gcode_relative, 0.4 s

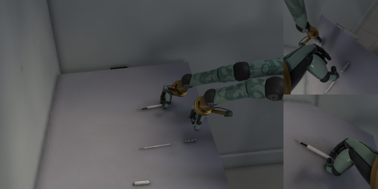R 583 -331 -3, 43 7 -90, 15 -99 -1, 0, tips 15 29 89, 16 46 90, 5 37 53. L 494 -66 63, 31 3 -95, -9 100 0, 12, tips 14 -22 90, 14 -57 92, 5 -37 62. Camera 686 1321 1022, -1 -87 -50, -100 6 -8

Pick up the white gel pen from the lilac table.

T1 G91 G1 X-30.7 Y7.9 Z2.3 A0.1 B-0.5 C0.1 S0.0
T2 G91 G1 X0.8 Y-0.1 Z-0.4 A0.0 B0.0 C0.0 S11.5
